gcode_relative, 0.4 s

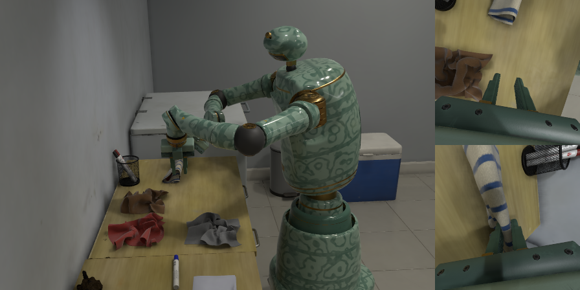R 575 -64 812, 70 -2 -71, 71 -1 70, 15. L 565 212 862, -1 -27 -96, -100 1 1, 29. Base. Camera 491 1752 1482, -4 -94 -33, -100 5 -3

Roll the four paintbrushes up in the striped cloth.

T1 G91 G1 X-3.6 Y0.3 Z-1.8 A0.0 B0.0 C0.0 S9.7
